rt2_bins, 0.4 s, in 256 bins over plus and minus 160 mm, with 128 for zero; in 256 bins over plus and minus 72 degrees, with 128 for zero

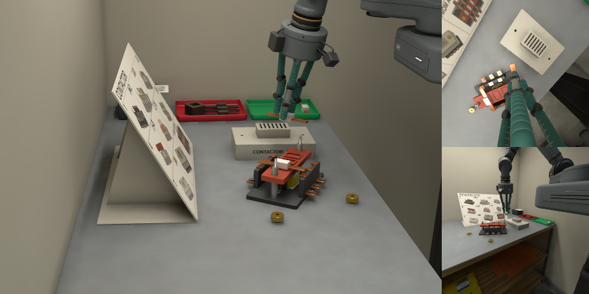R 454 97 994, 15 -14 -98, -21 -97 11, 21. Base. Camera 722 1446 1427, -9 -93 -36, -100 9 1

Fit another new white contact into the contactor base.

0 137 193 117 128 128 144 226 128 128 128
